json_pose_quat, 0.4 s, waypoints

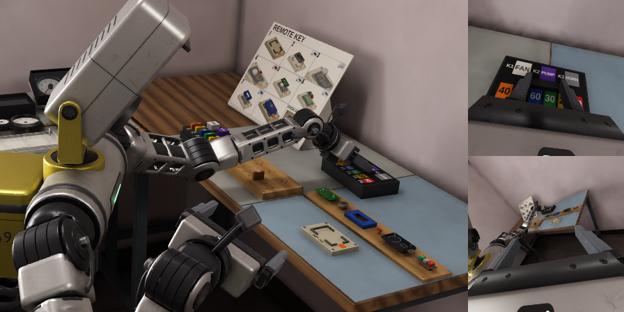R 327 -262 288, 38 91 -15, 83 -41 -37, 110. L 647 617 53, 74 35 -58, 43 -90 0, 55. Base. Camera 284 -1225 792, 2 93 -37, 100 1 7
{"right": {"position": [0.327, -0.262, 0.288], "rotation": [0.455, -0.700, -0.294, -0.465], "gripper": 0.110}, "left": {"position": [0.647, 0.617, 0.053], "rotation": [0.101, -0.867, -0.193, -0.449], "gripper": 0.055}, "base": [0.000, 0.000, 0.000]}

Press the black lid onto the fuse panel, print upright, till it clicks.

{"right": {"position": [0.327, -0.263, 0.288]}, "left": {"position": [0.640, 0.617, 0.088], "rotation": [0.101, -0.866, -0.193, -0.449], "gripper": 0.045}}
